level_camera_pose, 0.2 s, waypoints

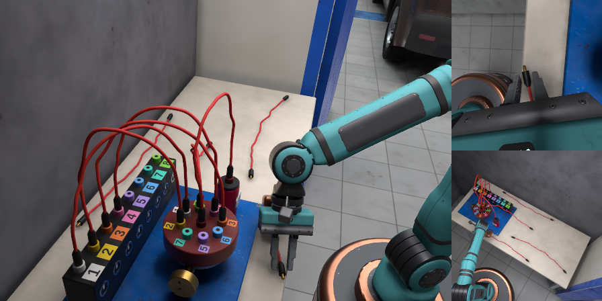R 173 683 579, 1 89 -45, -100 0 -2, 24. Base. Camera 704, 4 56 83, 100 -7 0
R543671395501589455400500498024 B500500500

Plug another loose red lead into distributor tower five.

R543672394501589455400500498024
